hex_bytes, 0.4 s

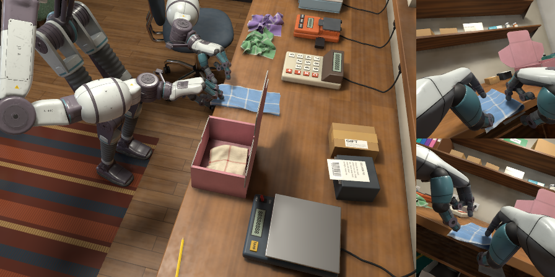R 21 984 1065, 69 72 9, 72 -67 -17, 30, tips 21 23 153, 22 92 155, 9 54 93. L 50 946 1150, 38 73 -57, -74 61 29, 29, tips 21 -24 153, 22 -92 155, 9 -54 93. Base. Camera 1743, 0 75 66, 100 0 0

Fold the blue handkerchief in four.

7DD7D389E7708037D4BF88008008008008008008008008007A59329B69CC76979EC13800800800800800800800800800800800800
